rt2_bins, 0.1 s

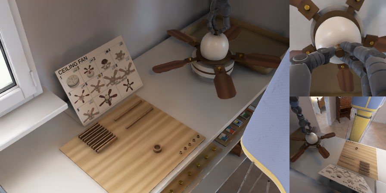R 861 -400 1065, 3 1 -100, 98 20 3, 8, tips 0 -15 176, 15 15 177, -15 16 178. Base. Camera -250 747 1996, 64 -39 -66, -55 -84 -3

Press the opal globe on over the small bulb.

0 128 128 128 128 128 128 255 128 128 128 128 128 128 128 128 128 128 128 128
